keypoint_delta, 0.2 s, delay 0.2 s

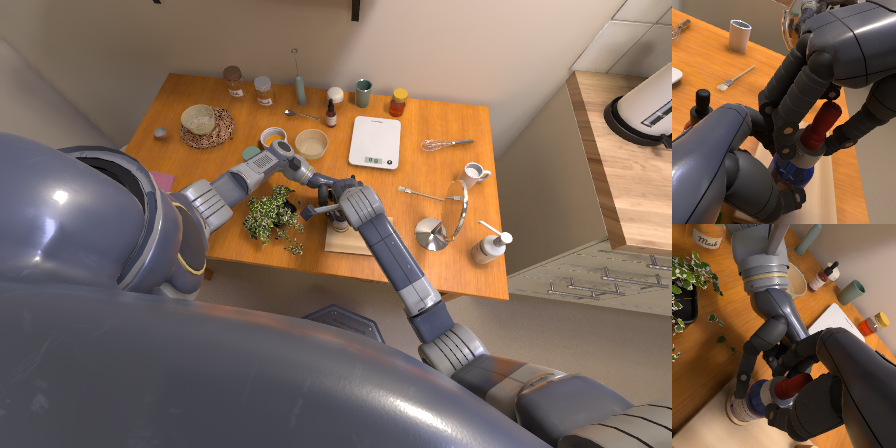R 14 661 341, 0 100 -1, -17 1 99, 25, tips 15 26 124, 24 66 125, 6 66 125, -9 41 58, -21 41 52. L 14 708 346, 30 56 -77, -93 0 -36, 37, tips 15 -19 124, 24 -70 126, 6 -71 125, -10 -43 56, -22 -42 50. Base. Head 22 66. Camera 783, 0 91 41, 100 0 0

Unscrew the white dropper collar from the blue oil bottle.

R499500499516501527484500475t501516496i499493498m500493498r499501499l500501499 L500500500515500505486500494t503467490i498516496m499515495r500501500l500500500 B500500500 E500500
